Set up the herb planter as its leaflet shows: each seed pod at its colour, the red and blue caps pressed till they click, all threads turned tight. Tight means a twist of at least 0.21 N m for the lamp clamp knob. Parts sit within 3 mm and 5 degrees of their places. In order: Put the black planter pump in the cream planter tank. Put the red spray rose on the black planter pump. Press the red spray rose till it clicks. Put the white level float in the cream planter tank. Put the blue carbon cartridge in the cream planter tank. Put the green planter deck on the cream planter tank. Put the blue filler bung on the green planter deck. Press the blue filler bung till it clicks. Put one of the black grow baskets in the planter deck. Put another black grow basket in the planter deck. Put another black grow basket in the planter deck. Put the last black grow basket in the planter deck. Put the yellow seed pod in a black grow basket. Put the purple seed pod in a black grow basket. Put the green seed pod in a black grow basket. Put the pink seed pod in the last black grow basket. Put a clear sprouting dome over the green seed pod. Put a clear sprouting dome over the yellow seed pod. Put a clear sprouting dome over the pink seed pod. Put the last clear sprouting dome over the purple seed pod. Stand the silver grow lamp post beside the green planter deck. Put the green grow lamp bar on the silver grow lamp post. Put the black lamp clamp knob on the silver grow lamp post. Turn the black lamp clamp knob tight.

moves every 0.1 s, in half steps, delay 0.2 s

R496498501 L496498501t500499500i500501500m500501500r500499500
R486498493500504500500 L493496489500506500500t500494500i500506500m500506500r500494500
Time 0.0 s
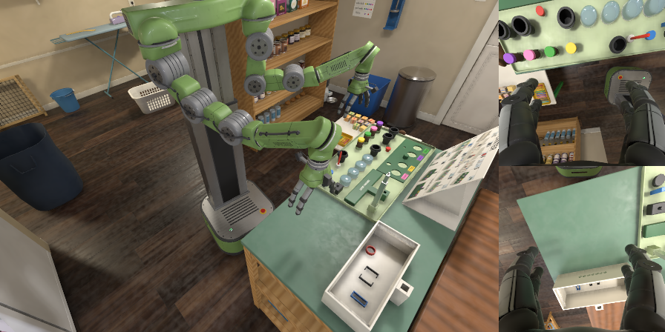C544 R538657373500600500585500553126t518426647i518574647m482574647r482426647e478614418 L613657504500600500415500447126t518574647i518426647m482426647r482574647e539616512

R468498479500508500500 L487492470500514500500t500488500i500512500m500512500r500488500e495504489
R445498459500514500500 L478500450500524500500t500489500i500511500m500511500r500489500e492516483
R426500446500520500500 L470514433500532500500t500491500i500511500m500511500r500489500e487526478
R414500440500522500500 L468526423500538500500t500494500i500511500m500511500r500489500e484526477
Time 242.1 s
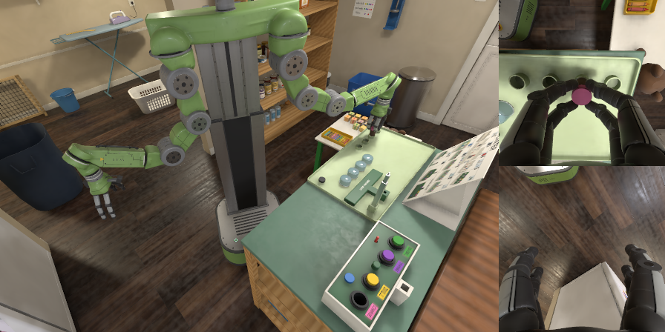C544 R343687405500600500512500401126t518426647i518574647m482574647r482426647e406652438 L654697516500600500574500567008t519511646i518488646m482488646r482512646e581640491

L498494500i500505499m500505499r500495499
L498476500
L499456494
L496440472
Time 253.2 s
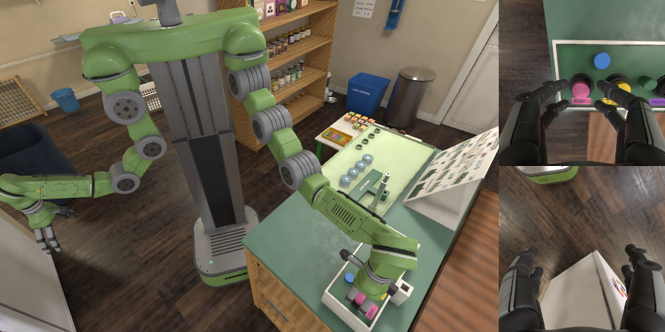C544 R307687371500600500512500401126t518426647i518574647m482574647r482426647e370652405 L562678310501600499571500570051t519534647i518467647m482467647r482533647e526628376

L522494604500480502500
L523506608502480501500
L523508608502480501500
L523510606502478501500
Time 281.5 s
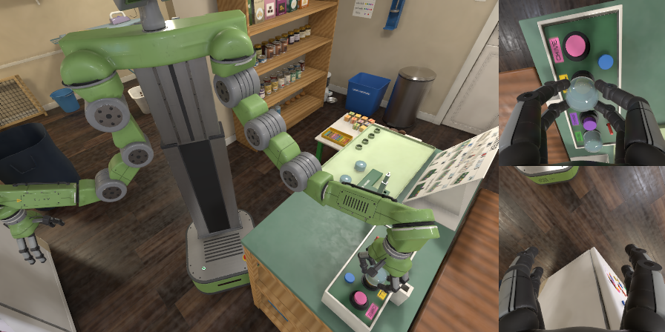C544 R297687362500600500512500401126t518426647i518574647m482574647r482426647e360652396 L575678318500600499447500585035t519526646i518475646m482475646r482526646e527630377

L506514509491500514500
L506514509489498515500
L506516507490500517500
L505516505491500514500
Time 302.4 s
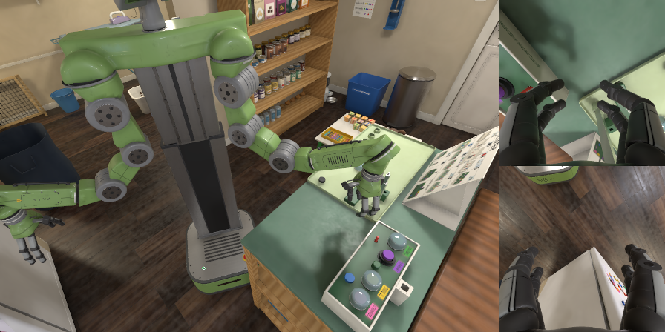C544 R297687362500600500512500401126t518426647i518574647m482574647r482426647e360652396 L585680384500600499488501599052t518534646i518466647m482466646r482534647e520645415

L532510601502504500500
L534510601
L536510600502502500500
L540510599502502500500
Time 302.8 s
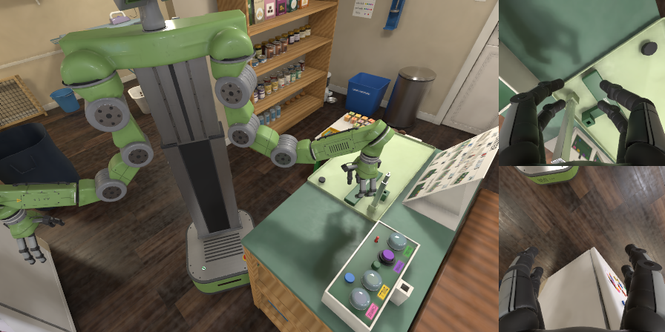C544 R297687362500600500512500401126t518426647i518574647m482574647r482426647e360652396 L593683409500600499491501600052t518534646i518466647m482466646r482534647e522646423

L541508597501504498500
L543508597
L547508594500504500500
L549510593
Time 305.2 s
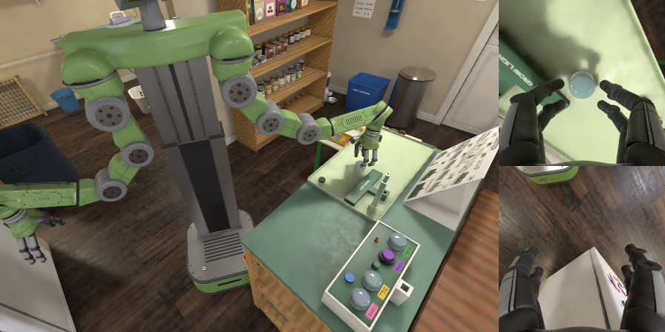C544 R297687363500600500512500401126t518426647i518574647m482574647r482426647e360652396 L618698457500600500496500600052t518534646i518466647m482466646r482534647e543638442

L496516499
L496524499
L498530500
L500530500
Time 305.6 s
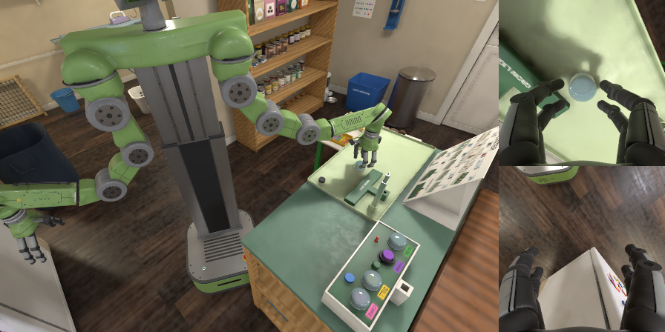C544 R297687363500600500512500401126t518426647i518574647m482574647r482426647e360652396 L618702457500600500496500600052t518534646i518466647m482466646r482534647e543639442

L498524500
L498512500
hold
hold
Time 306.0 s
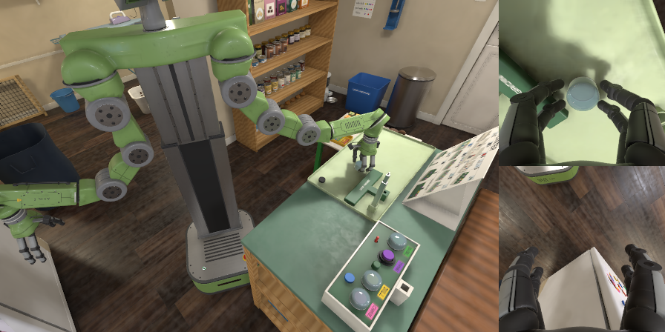C544 R297687363500600500512500401126t518426647i518574647m482574647r482426647e360652396 L618707457500600500496500600052t518534646i518466647m482466646r482534647e543639442

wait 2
Lt500495500i500505500m500505500r500494500
Lt500489500i500511500m500511500r500489500
Lt500492500i500508500m500508500r500492500
Lt500498500i500505499m500505499r500495499
Lt500499500i500503499m500504499r500496499
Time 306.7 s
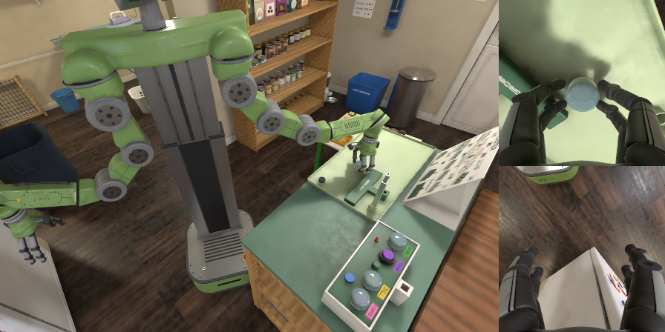C544 R297687363500600500512500401126t518426647i518574647m482574647r482426647e360652396 L618707457500600500496500600038t518527646i518472647m482473646r482527647e543639442

hold
Lm500503500
hold
Lr500497499
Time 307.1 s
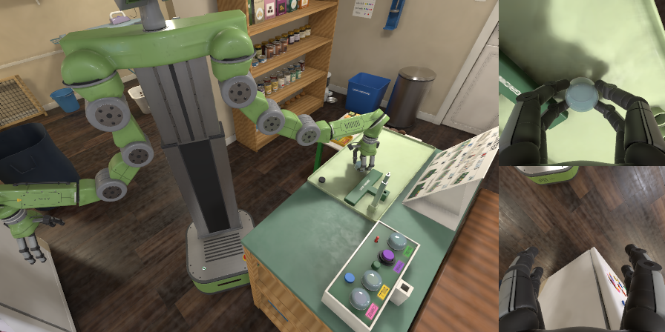C544 R297687363500600500512500401126t518426647i518574647m482574647r482426647e360652396 L618707457500600500496500600036t518526646i518474646m482474646r482526646e543639442

hold
Lm500503499
hold
hold
hold
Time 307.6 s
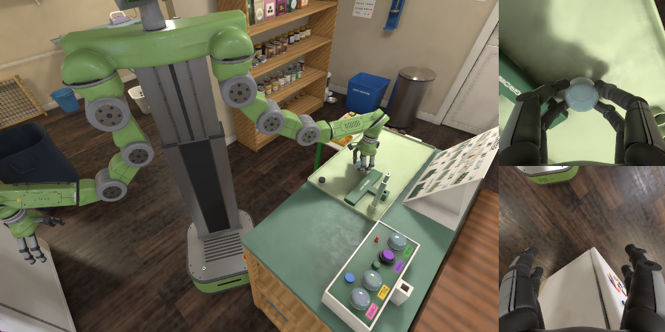C544 R297687363500600500512500401126t518426647i518574647m482574647r482426647e360652396 L618707457500600500496500600036t518526646i518474646m482474646r482526646e543639442

L497478497
L492456492
L477446471500496500500
L459446446500494500500
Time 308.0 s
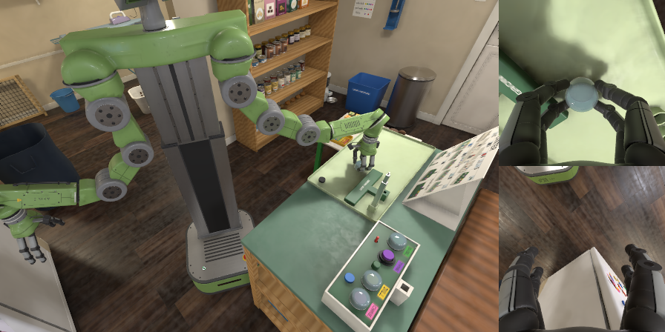C544 R297687363500600500512500401126t518426647i518574647m482574647r482426647e360652396 L618702456500600500496500600036t518526646i518474646m482474646r482526646e542640442

L446456428500492500500
L440468420499492502500
L439476414499492502500t500498499
L441478413499492502500
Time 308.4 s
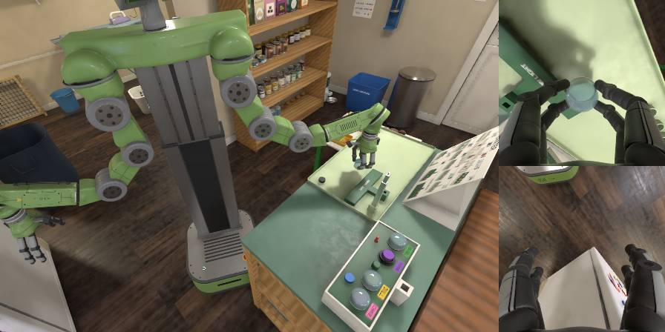C544 R297687363500600500512500401126t518426647i518574647m482574647r482426647e360652396 L609693444501600500492500600036t518526646i518474646m482474646r482526646e532646435

L442480413499492504500
L446478412499492504500
L452478409499492502500
L457478405500492502500
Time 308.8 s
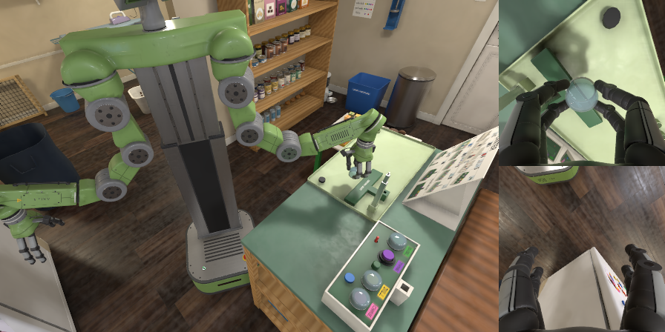C544 R297687363500600500512500401126t518426647i518574647m482574647r482426647e360652396 L596688425501600500486500599035t518525646i518474646m482474646r482526646e522649428

L462478402500492502500
L470478400499494502500
L479478400499494502500
L484476399498492500500
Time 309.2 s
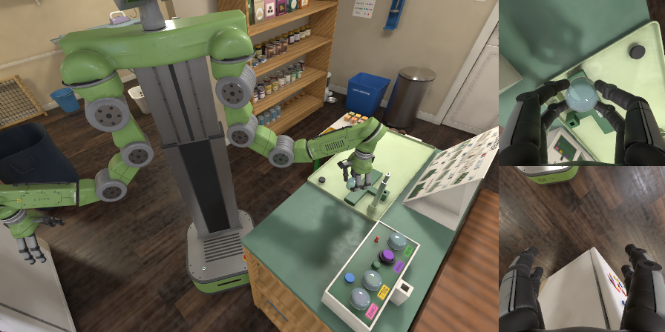C544 R297687363500600500512500401126t518426647i518574647m482574647r482426647e360652396 L588683404501600501480499598035t518525646i518474646m482474646r482526646e518648421

L493476399498492500500
L498476398498492500500
L505476398498494500500
L511476399498494500500
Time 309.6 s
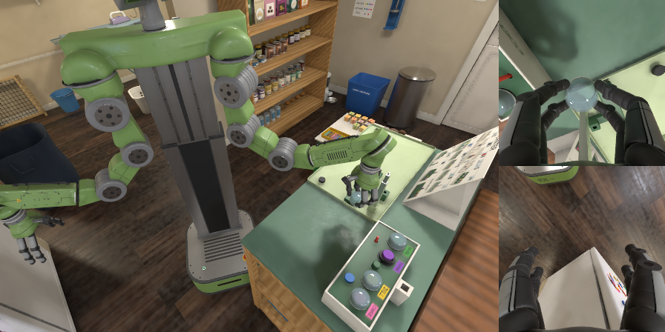C544 R297687362500600500512500401126t518426647i518574647m482574647r482426647e360652396 L585678382500600501474499597035t518525646i518474646m482474646r482526646e521643411

L518476401498492500500
L520476401498492499500
L522480400498492499500
L520484403498492499500
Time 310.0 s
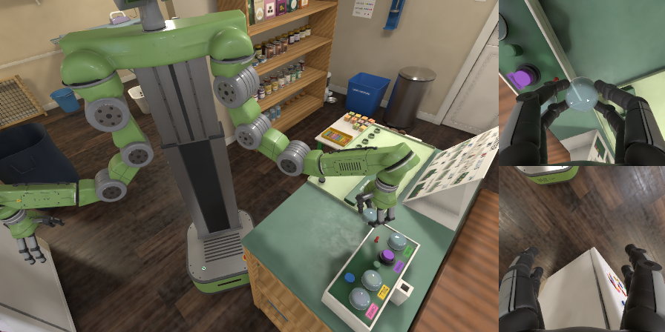C544 R297687362500600500512500401126t518426647i518574647m482574647r482426647e360652396 L588674359499600501469499595035t518525646i518474646m482474646r482526646e530637397

L519500413498494499500
L516520428498494499500
L511532458
L505532486
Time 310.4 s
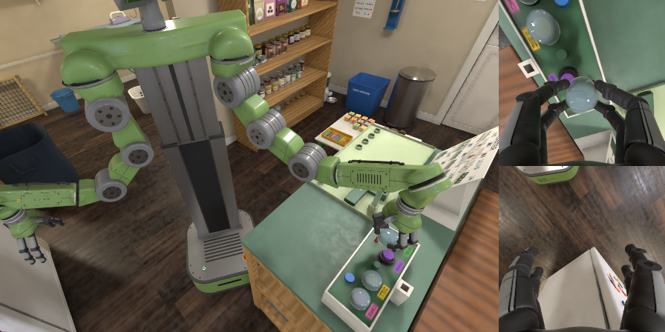C544 R297687362500600500512500401126t518426647i518574647m482574647r482426647e360652396 L592674337499600502463498593035t518525646i518474646m482474646r482526646e536628385

L500520502
hold
L501500504498500499500
hold
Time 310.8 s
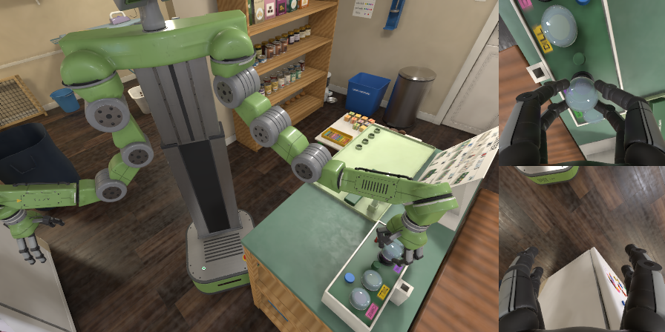C544 R297687363500600500512500401126t518426647i518574647m482574647r482426647e360652396 L593678335500600501463499593035t518525646i518474646m482474646r482526646e536629384

L499500502
hold
hold
hold
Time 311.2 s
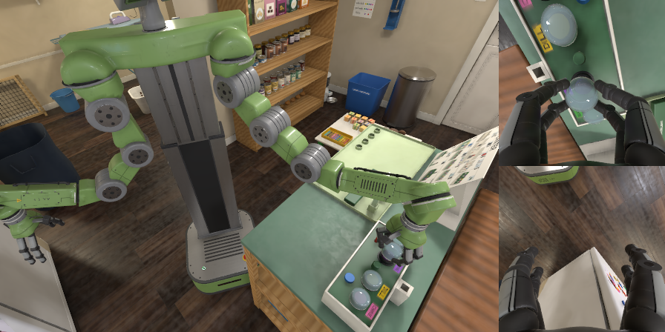C544 R297687362500600500512500401126t518426647i518574647m482574647r482426647e360652396 L593678335500600500463500593035t518525646i518474646m482474646r482526646e536629385

hold
hold
L501498504
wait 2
L499498502
hold
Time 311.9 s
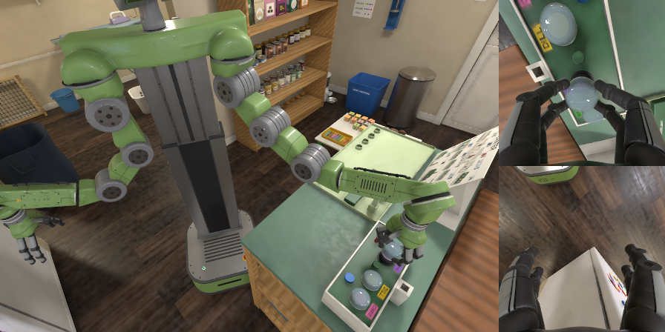C544 R297687362500600500512500401126t518426647i518574647m482574647r482426647e360652396 L593678335500600500463500593035t518525646i518474646m482474646r482526646e536629385

hold
L494504501503500493500
L490512500505500486500
L487514499506500482500
L489512498508500482500
L491514498508500482500
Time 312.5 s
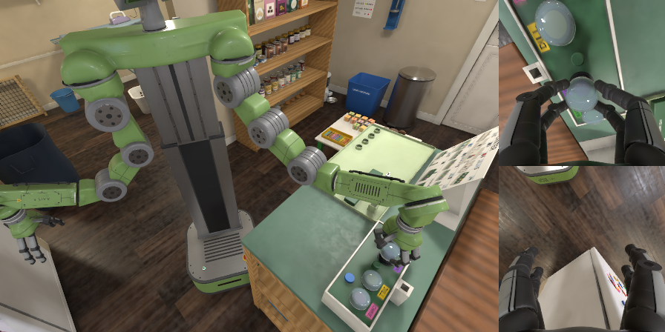C544 R297687362500600500512500401126t518426647i518574647m482574647r482426647e360652396 L592681335508600503463500593035t518525646i518474646m482474646r482526646e532633385

L494516499507500484500
L496512501504500491500
L499506502
L503500503500500498500
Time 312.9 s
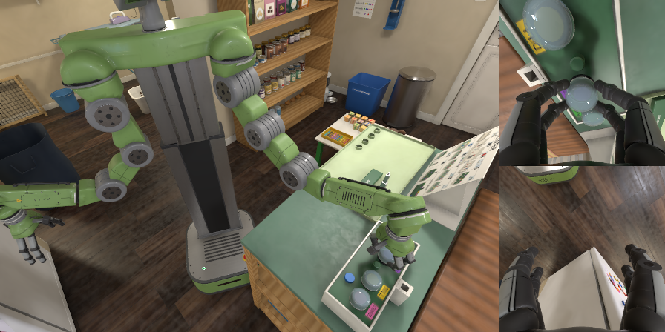C544 R297687362500600500512500401126t518426647i518574647m482574647r482426647e360652396 L591684335519598508463499593035t518525646i518474646m482474646r482526646e527637384

L505500505
L507500504498500500500
L507500504499500502500
L505500505498500509500
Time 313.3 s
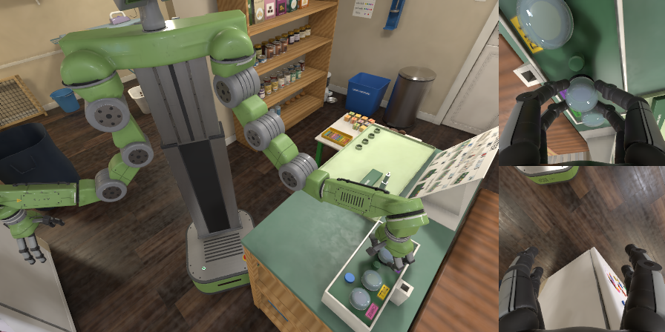C544 R297687362500600500512500401126t518426647i518574647m482574647r482426647e360652396 L592684335519598508463500593035t518525646i518474646m482474646r482526646e527637385

L505502503495500514500
L505504505493500516500
L505502505492500516500
L505502505492500516500
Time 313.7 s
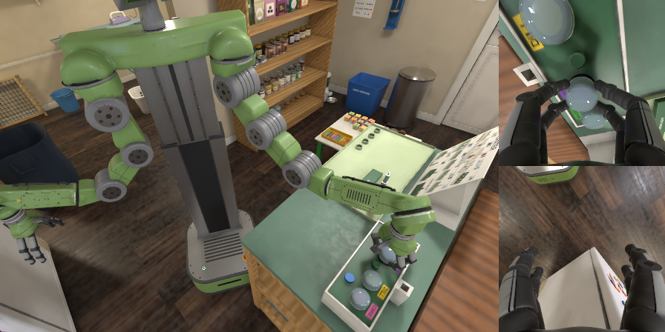C544 R297687362500600500512500401126t518426647i518574647m482574647r482426647e360652396 L593685335511599505463499593035t518525646i518474646m482474646r482526646e531634385

L503502503493500516500
L498504500496500509500
L494506499
L494504499
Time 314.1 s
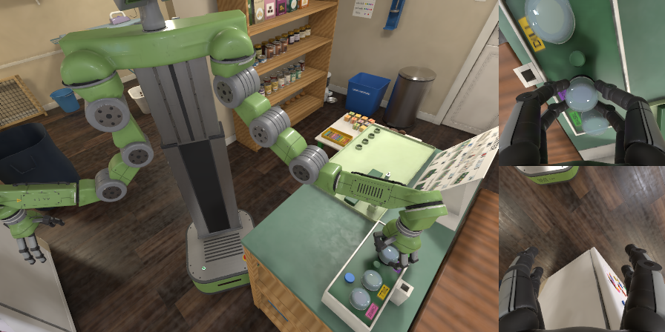C544 R297687363500600500512500401126t518426647i518574647m482574647r482426647e360652396 L593686336500600500463500593035t518525646i518474646m482474646r482526646e535631385

L498502500
hold
hold
hold
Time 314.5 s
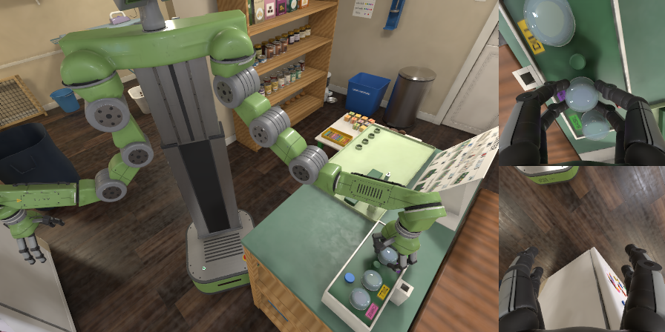C544 R297687362500600500512500401126t518426647i518574647m482574647r482426647e360652396 L593687335500600500463500593036t519526646i518474646m482473646r482526646e535631386

hold
Lt500499500i500501500r500499500
Lm500501500
L500498502t500501500i500499500m500499500r500501500
Lt500502500i500498500m500498500r500501500
Lt500502500i500498500m500498500r500502500
L499498502t500503500i500497500m500497500r500503500
Lt500506500i500494500m500494500r500507500
Lm500494500
Lt500504500i500496500
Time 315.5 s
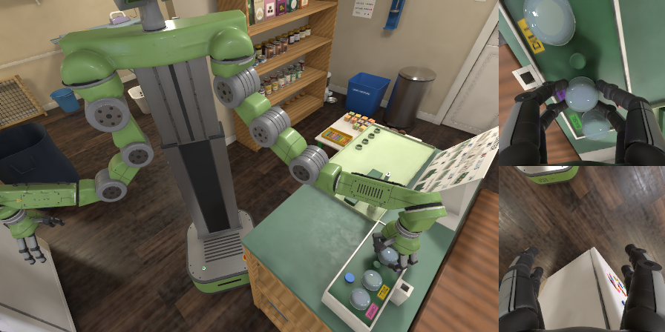C544 R297687362500600500512500401126t518426647i518574647m482574647r482426647e360652396 L593687335500600500463500593044t519530646i518470646m482470646r482530646e535631386

hold
L499496502t500498500i500503500m500503500r500497500
L499484502t500496500i500504500m500505500r500495500
L500472502i500504500
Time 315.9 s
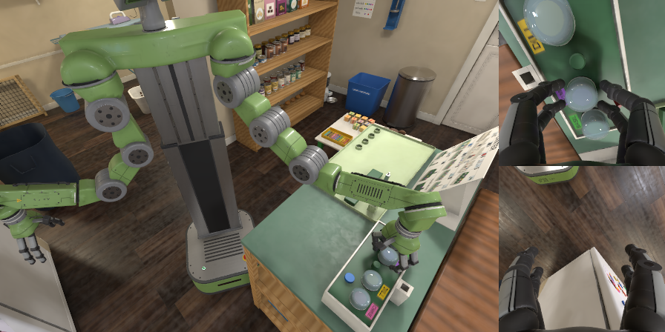C544 R297687362500600500512500401126t518426647i518574647m482574647r482426647e360652396 L593687335500600500463500593050t519533646i518467646m482467646r482533646e535632386

L500460502t500500501i500501500m500501500r500499500
L499454502t500492498i500513497m500513497r500487497
L499460502t500498500i500502500m500502500r500499500
L499472502500506502500t500493499i500509499m500509499r500491499
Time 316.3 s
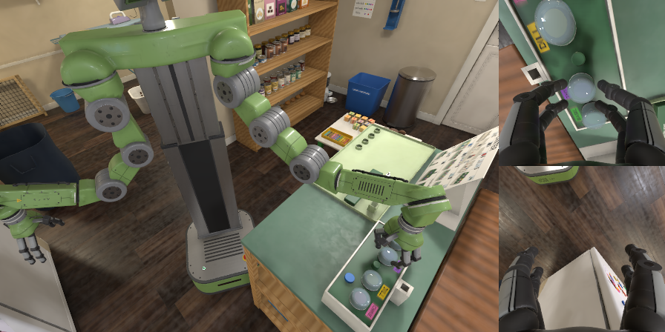C544 R297687362500600500512500401126t518426647i518574647m482574647r482426647e360652396 L593678335501600500463500593035t519527646i518476645m482476645r482524645e535630385

L499484502500542502500t500502501i500495501m500495501r500505501
L499494502500578500500i500496501m500496501r500504501
L499498502500594500500
L500498502500598500500
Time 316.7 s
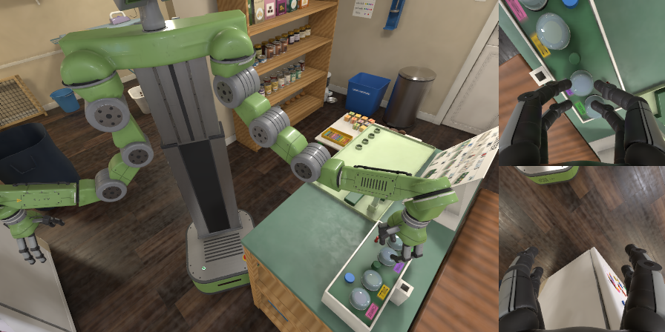C544 R297687362500600500512500401126t518426647i518574647m482574647r482426647e360652396 L593676335500600500501500600038t519527646i518473646m482473646r482527646e536628385

L500498500500600500500
L499500502500598500500
L499498502500598500500
L499498502500598500500
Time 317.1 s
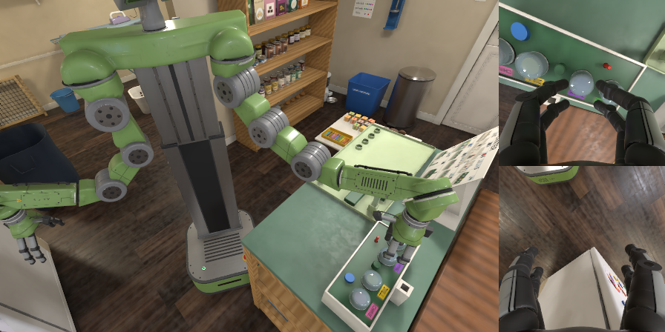C544 R297687362500600500512500401126t518426647i518574647m482574647r482426647e360652396 L593675335500600500562500579039t519528646i518472646m482472647r482528646e536627385

L499498502500598498500
L499496502500592498500
L500478510500566500500
L505458519502536500500
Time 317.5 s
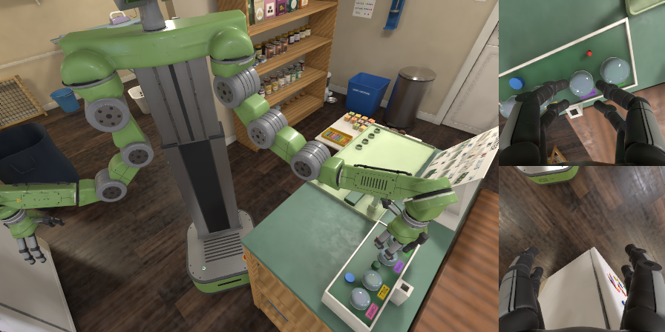C544 R297687362500600500512500401126t518426647i518574647m482574647r482426647e360652396 L593675335500600500598500518039t519528646i518472646m482472647r482528646e535626385

L510448543502528500500
L514448567502534501500
L517454580504538501500
L520462586504538501500
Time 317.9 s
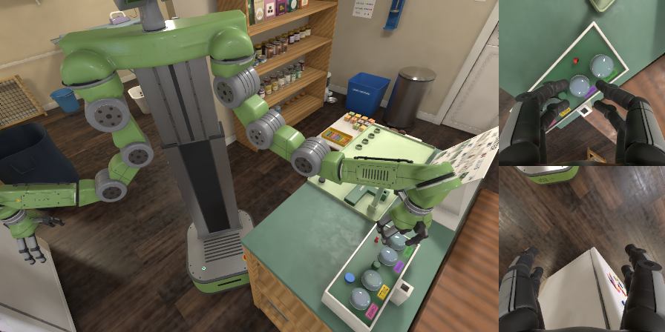C544 R297687362500600500512500401126t518426647i518574647m482574647r482426647e360652396 L595665344501600501600499490039t519528646i518472646m482472647r482528646e536624389

L521466588504538501500
L519468588504536499500
L519470588504536499500
L521470590504538499500
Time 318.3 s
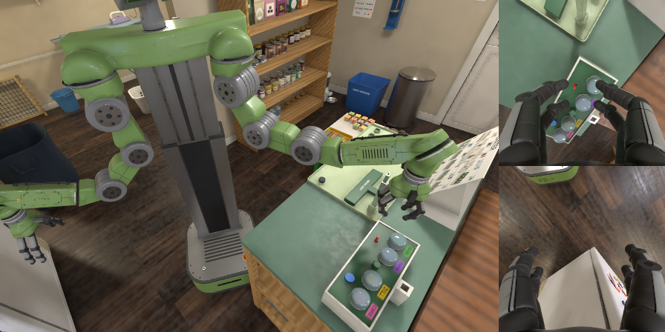C544 R297687363500600500512500401126t518426647i518574647m482574647r482426647e360652396 L599658362502600502593499463039t519528646i518472646m482472647r482528646e536620399

L521468590504538499500
L519470588504538499500
L518476584504536499500
L516484574504532499500
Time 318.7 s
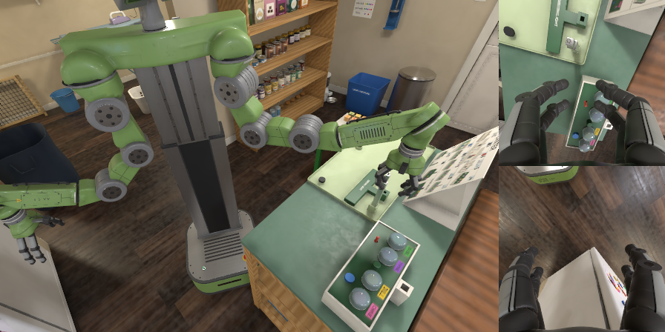C544 R297687363500600500512500401126t518426647i518574647m482574647r482426647e360652396 L604651381504600503578499438039t519528646i518472646m482472647r482528646e535615408

L511502549504520499500
L506520523502510500500
L502516508
hold
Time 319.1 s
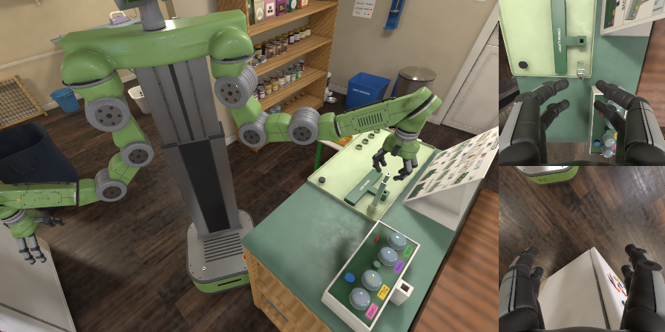C544 R297687363500600500512500401126t518426647i518574647m482574647r482426647e360652396 L607652392505600504567500426039t519528646i518472646m482472647r482528646e535615413

hold
hold
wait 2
L499500502
hold
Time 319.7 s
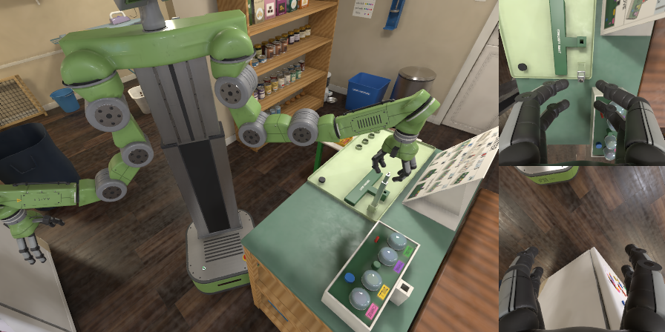C544 R297687362500600500512500401126t518426647i518574647m482574647r482426647e360652396 L607652392505600505567500425039t519528646i518472646m482472647r482528646e535615413

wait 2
L497506503i500501500m500501500r500499500
L497514505t500491498i500513497m500513497r500487497
L497524505t500498500i500502500m500502500r500498500
L499534502t500493499i500510498m500510498r500490498
L499550502t500502501i500496501m500496501r500503501e492524502
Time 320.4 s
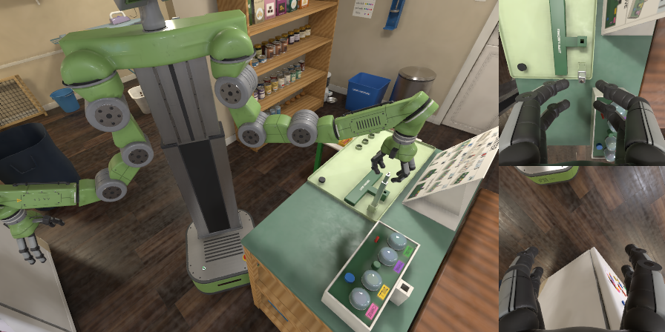C544 R297687362500600500512500401126t518426647i518574647m482574647r482426647e360652396 L606656393505600505567500426028t519523645i518479645m482479645r482521645e534618413

L499562502i500497501r500503501
L499562502
L499552502
L500536502
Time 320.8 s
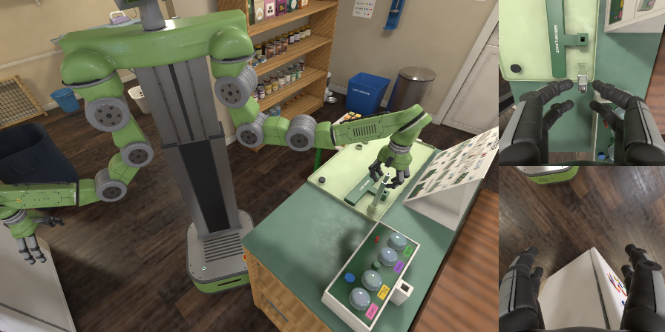C544 R297687362500600500512500401126t518426647i518574647m482574647r482426647e360652396 L606666393505600505567500425031t519524646i518477646m482477646r482523646e533624414

L500522502
L499510502
hold
hold
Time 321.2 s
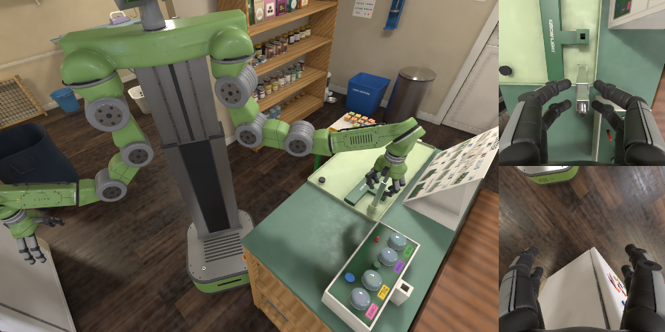C544 R297687362500600500512500401126t518426647i518574647m482574647r482426647e360652396 L606674393505600505567500426032t519525646i518476646m482476646r482524646e532628414

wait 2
L498500500t500495500i500505500m500505500r500495500
L498500499t500489500i500511500m500510500r500489500
Lt500488500i500512500m500511500r500488500
Lt500497499i500505499m500504499r500495499
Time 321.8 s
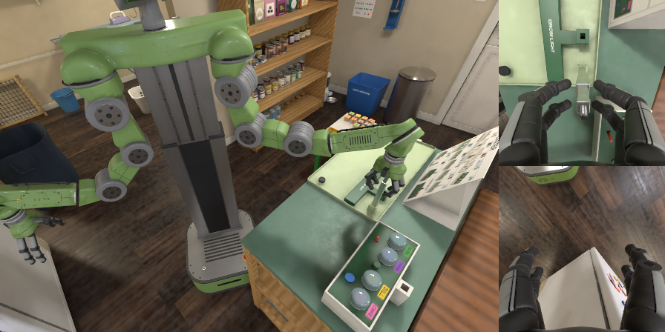C544 R297687362500600500512500401126t518426647i518574647m482574647r482426647e360652396 L606674393505600505567500425023t519519646i518480647m482480646r482520647e532628414

L500498502t500487494i500520491m500519492r500481491
Lt500475486i500536478m500534480r500466479
Lt500467480i500544469m500539472r500461472
Lm500533476r500468476
